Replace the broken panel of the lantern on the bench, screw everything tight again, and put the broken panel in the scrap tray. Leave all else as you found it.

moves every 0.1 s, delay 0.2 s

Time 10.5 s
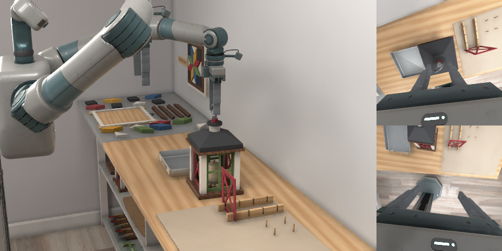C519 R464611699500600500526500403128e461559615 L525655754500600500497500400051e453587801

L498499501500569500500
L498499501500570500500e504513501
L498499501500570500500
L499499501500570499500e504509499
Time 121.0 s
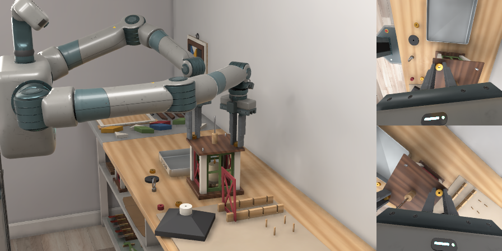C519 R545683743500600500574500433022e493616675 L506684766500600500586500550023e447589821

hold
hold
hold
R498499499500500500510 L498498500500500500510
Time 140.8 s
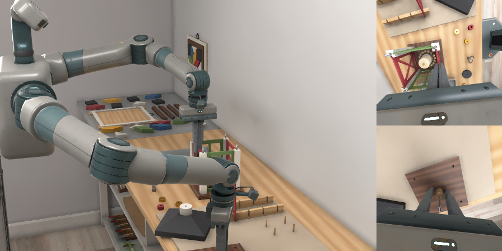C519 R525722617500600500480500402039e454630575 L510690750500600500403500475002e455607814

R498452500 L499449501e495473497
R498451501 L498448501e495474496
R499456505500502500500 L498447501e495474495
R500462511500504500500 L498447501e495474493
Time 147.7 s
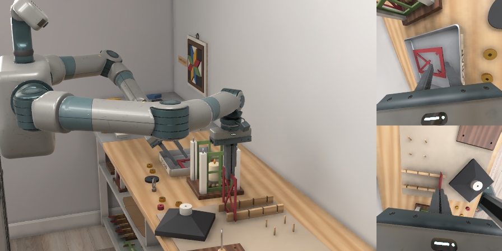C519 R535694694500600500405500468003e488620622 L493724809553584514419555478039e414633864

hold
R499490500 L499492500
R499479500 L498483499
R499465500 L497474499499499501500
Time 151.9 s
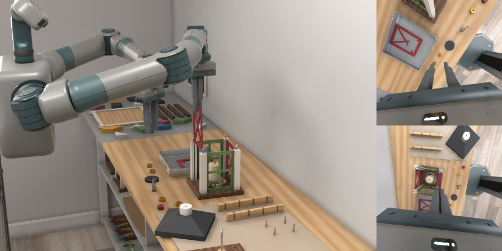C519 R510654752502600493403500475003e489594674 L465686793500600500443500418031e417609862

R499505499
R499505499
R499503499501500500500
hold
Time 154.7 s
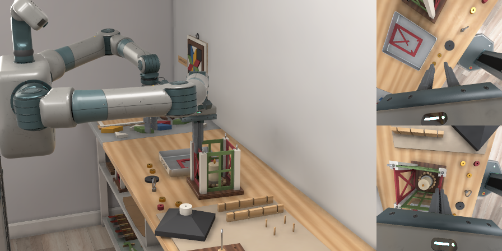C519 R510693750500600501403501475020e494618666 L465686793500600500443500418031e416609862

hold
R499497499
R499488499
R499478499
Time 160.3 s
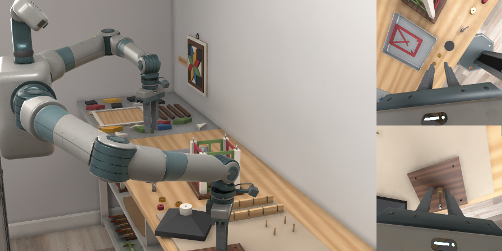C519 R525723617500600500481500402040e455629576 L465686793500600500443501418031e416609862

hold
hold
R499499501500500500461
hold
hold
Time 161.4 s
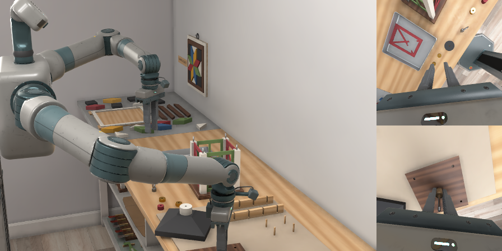C519 R525723617500600500481500402020e455630576 L465686793500600500443501418031e416609862

R498441502
R498431503
R498428504
R499427506
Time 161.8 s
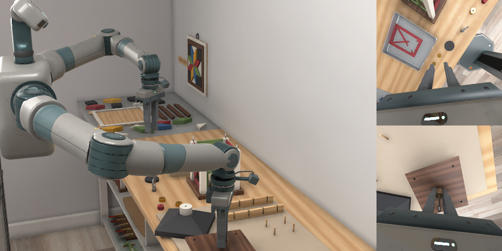C519 R525707618500600500481500402020e452625574 L465686793500600500443501418031e416609862

R499427509500500500500e504478504
R499427513e509476508
R498428518e512476511
R498431524e516478515
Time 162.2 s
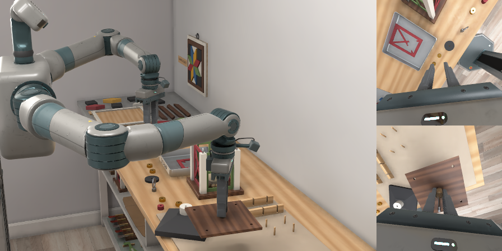C519 R525683620500600500481500402020e453618574 L465686793500600500443501418031e416609862

R498435532e519477519
R499442542e524475525
R499450551
R499461559
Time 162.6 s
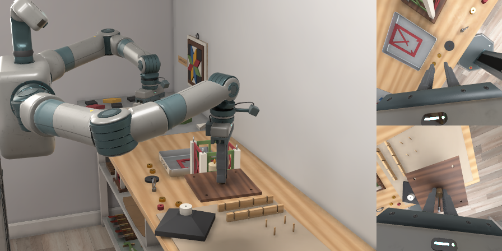C519 R525661630500600500480500402020e458610579 L465686793500600500443501418031e417609862

R499471565
R499481570
R499489572
R499497572e531488546
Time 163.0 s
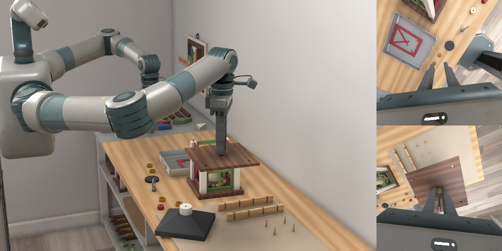C519 R525650650500600500480500402020e467604591 L465686793500600500443501418031e417609862

R499501572
R499504572
R498507572
R499509572
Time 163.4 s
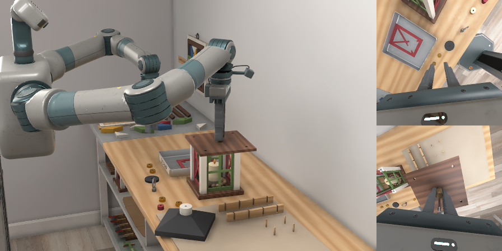C519 R525650674500600500480500402020e477600606 L465686793500600500443501418031e417609862

R499511571
R499512570
R499513570500500499500e520502560
R499514570e517501562
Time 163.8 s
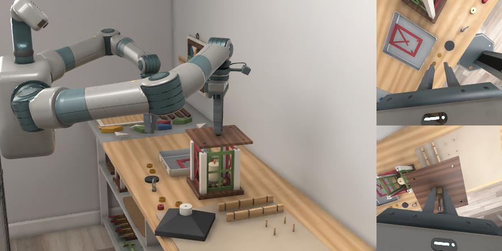C519 R525654698500600500480500402020e486600624 L465686793500600500443501418031e416609862

R499515570e514503563
R499515570e512506565
R499516569e509508566
R499518569e506510568
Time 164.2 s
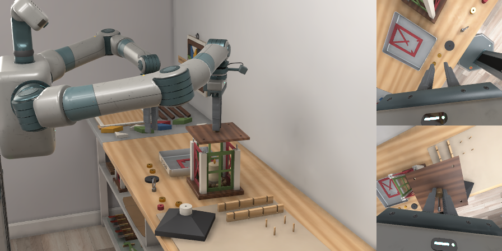C519 R525659722500600499480499402020e491601645 L465686793500600500443501418031e416609862

R499520567e502512566
R500523562
R500526553
R500525537
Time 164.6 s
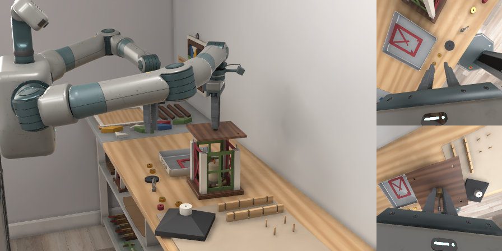C519 R526666745500600499480499402020e492604667 L465686793500600500443500418031e416609862

R499521520
R499514507
R499508500
hold
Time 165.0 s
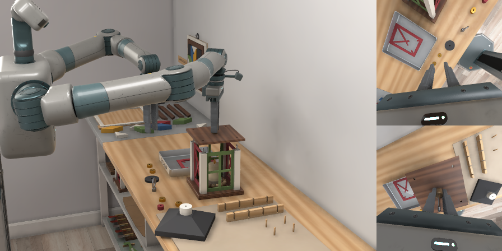C519 R526674755500600499480499402020e492609676 L465686793500600500443500418031e416609862

hold
hold
hold
hold
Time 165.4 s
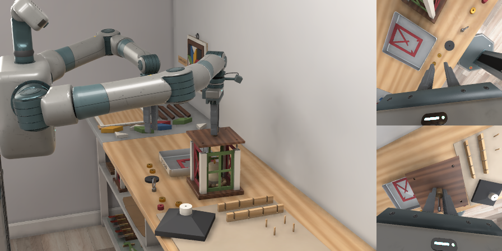C519 R526676755500600500480500402020e492610676 L465686793500600500443500418031e416609862

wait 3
R499498497
R500498496
hold
hold
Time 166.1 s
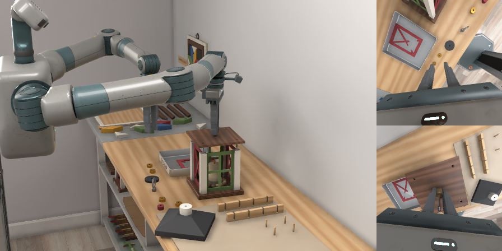C519 R526676755500600500480500402020e492609676 L465686793500600500443500418031e416609862

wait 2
R498500499
R498501499
R497503499
R498504498
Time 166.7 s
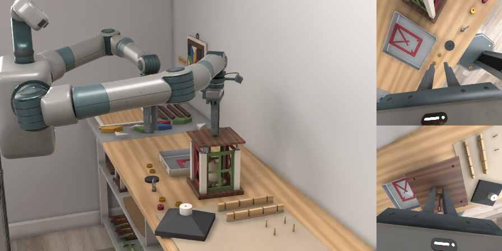C519 R526676754500600500480500402020e492610676 L465686793500600500443500418031e416609862

R498505498
R499506498
R499506499
R499506499
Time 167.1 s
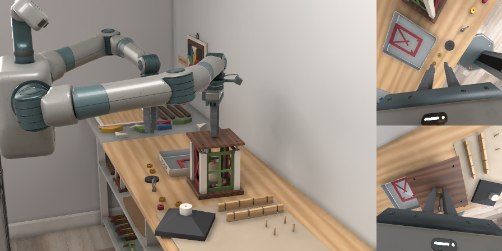C519 R525678754500600500480500402020e492611675 L465686793500600500443500418031e416609862

R499505499
R499504498
R499505498
R499505498
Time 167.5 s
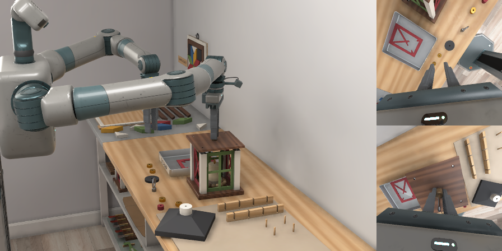C519 R526680754500600500480500402020e492612675 L465686793500600500443500418031e416609862

R499505499
R499505499
R499504499
hold
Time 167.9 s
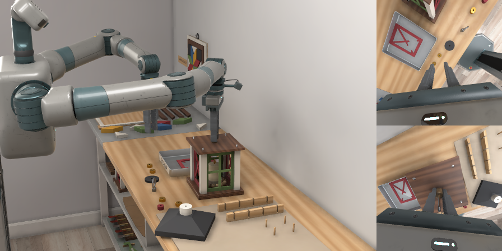C519 R526682754500600500480500402020e492613675 L465686793500600500443500418031e416609862

R499502498500500500500
hold
R499499499
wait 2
R499499498
hold
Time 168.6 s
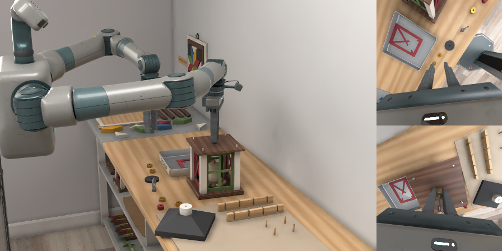C519 R526683754500600500480500402020e492614675 L465686793500600500443500418031e416609862

hold
R499499499500500500517
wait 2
R499492498
R499481498
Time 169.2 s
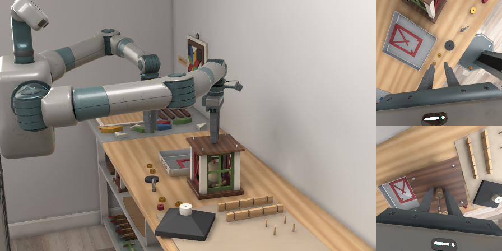C519 R526683754500600500481500402037e492614675 L465686793500600500443500418031e416609862

R499464498
R499449498
R498441499
R497440498500499500500
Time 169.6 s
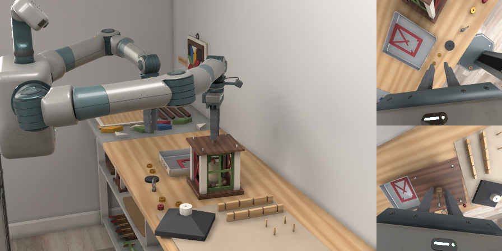C519 R526676754500600500480500402037e492609675 L465686793500600500443500418031e416609862

R492450491500497500500
R484462481500493500500
R473477468500489500500
R462489456500486500500
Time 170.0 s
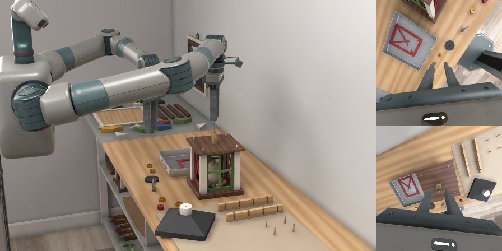C519 R524657753500600500482500402037e490599674 L465686793500600500443500418031e416609862

R456501450500484500500
R454512448500483500500 L499499499500500500506
R456526451500483501500 L499503499500498500500
R460537455500483501500e500522452 L499510499500496500500
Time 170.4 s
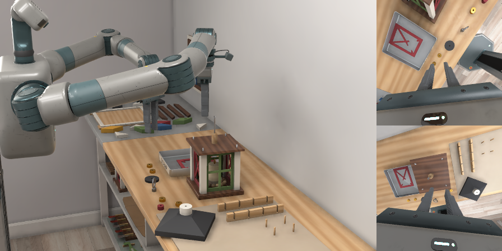C519 R513654740501600500498500400037e491599655 L465686793500600500443500418031e416609862

R466548462499483502500e500528460 L500519499500492500500
R471557468499483501500e500532467 L500526499500489500500
R477563475499483501500e501538476 L499533500500487500500
R482566481500483501500e500538480 L499537500500485500500
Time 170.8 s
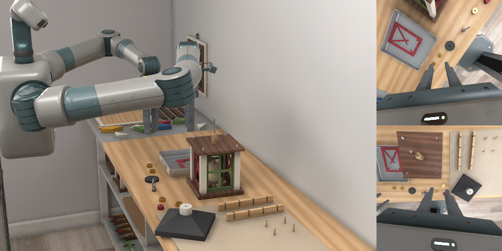C519 R500666726501600500518500402037e491607640 L465690793500600500448500415037e417612862

R486567486500483501500e501541487 L499540500500484500500
R489569489500483501500e501541491 L499542499500483500500
R492569492500482500500 L499541499500483500500
R494571494500483500500 L499541499500484500500
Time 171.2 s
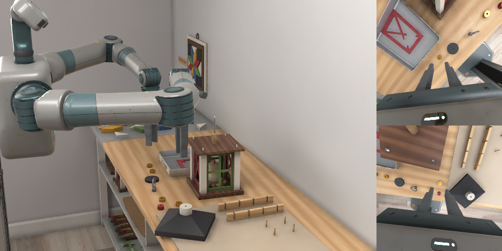C519 R495689719500600500537500407037e491619634 L465703793500600500463500407037e419619862

R496566497500484500500 L499537500500485499500
R497561498500485500500 L500533499500486499500
R498548499501488499500 L499528499500489499500
R498534499501491499500 L499521499500491500500
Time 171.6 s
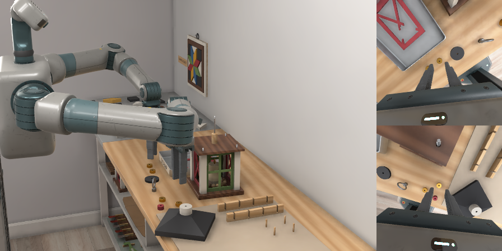C519 R493712718500600500554500416037e491633634 L465716793500600500481500402037e419627861

R499519499 L499514500500494500500
R499511499 L499509500
L499505500
hold
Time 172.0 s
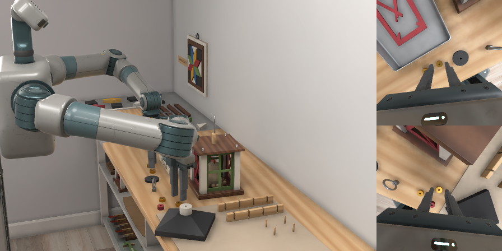C519 R493724717500600500562500422037e490638634 L465724793500600500491500400037e420632861

hold
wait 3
R499499501
hold
hold
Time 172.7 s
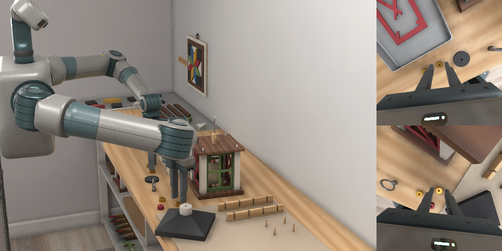C519 R493725717500600500562500422037e490639634 L465725793500600500492500400037e420632860

hold
R499500500 L499500499
R499506500 L499505499
R499512500 L499512499
R498514499 L500514499e504507496
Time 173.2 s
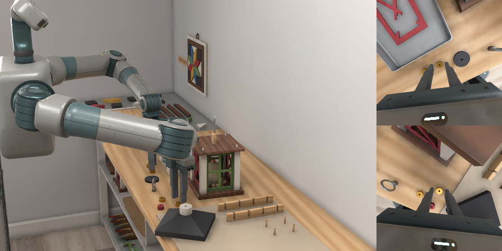C519 R493725718500600501562500422037e490639634 L465725793500600500492500400037e420632860

R499511499 L500511499e504505496
R499506499 L500506499
R499503500 L499503499
hold
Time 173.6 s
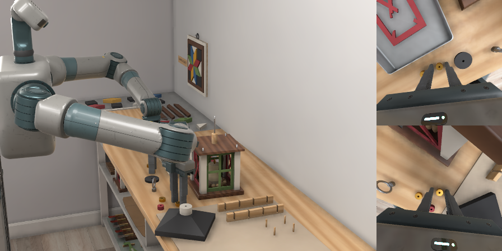C519 R493729718500600500563500422037e490641635 L465729793500600500492500400037e421634860

R499500500
hold
R499500499500500500463 L499499499500500500463
hold
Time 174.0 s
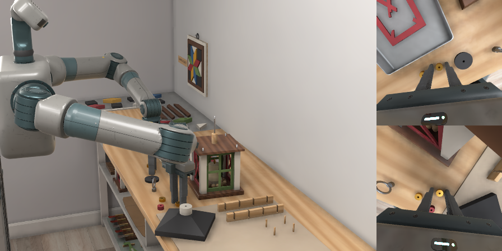C519 R493730718500600501562500422037e490642635 L465730793500600500492500400037e421634860

hold
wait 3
R500490499500499500500 L500488500500499500500
R500480499500498500500 L501475500500498500500
R500467500500497500500 L504456499500495499500
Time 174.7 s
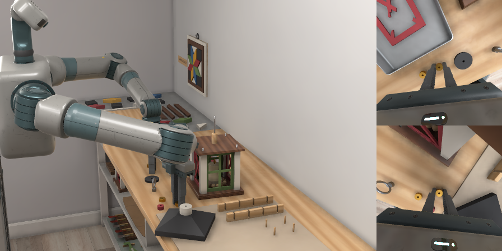C519 R492730718500600500563500422023e490642635 L465730793500600500492500400023e421634860

R500458501500495500500 L509444497500493500500e505469498
R500450501500494500500 L516437494500491500500
R502446502500493500500 L524435492500490500500
R503444502499493500500 L533438490501489500500
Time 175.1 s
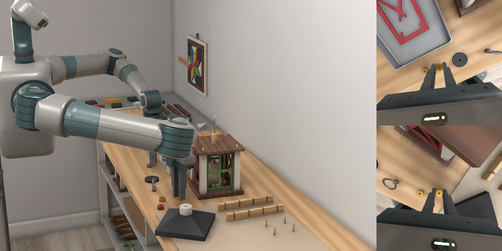C519 R493719718500600500566500425023e491634634 L467716792500600500498500400023e421625860

R504443504499493500500e503465504 L539441488501489500500
R505443505500492500500 L546447487500490500500
R507443506500492500500 L550452486500490500500
R510444508500492500500 L555457485500490500500e531477465
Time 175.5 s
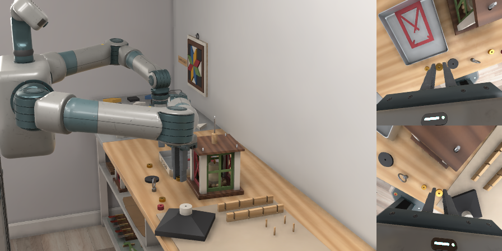C519 R494699719500600500572500431023e491623635 L480693789500600500512500401023e428615854

R514446511500493500500 L558462484500490499500
R519451515500493500500e501472518 L561466483500490499500
R523457519500493500500e502476524 L562471483500490499500
R527469523500493500500 L564477482500489499500
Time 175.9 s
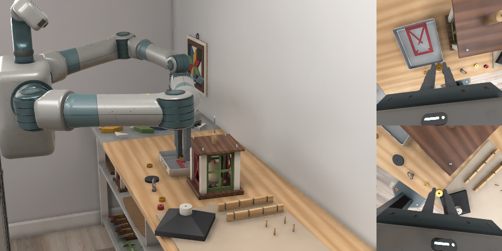C519 R499681723500600500578500438023e492613638 L500680784499600500523500403023e438608842

R530482524500493500500 L565482482501490499500
R529496523500494500500 L566490482501490498500
R526505520500495499500 L563497483501491498500
R519512515500496499500 L551506486501492498500
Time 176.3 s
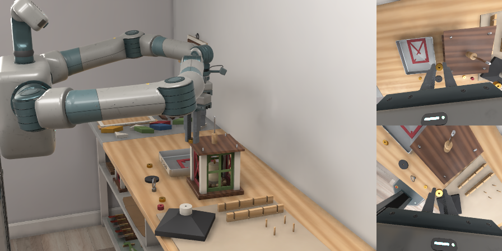C519 R507673730499600500583501444023e493609647 L519674779499600500533500406023e450606823

R512514511500497499500 L536513491501493498500
R505513506 L519515496
R501509503500499499500 L508513499
R499506501 L501509500
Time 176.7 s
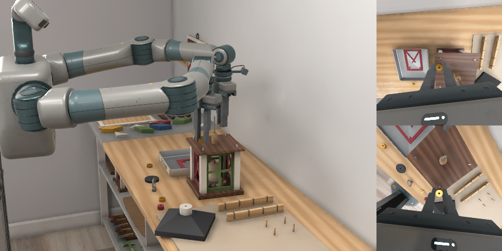C519 R514677734499600500585500447023e493612652 L536676774499600500542500409023e457610807

R499504501 L499505500
R499502500 L499503500
hold
hold
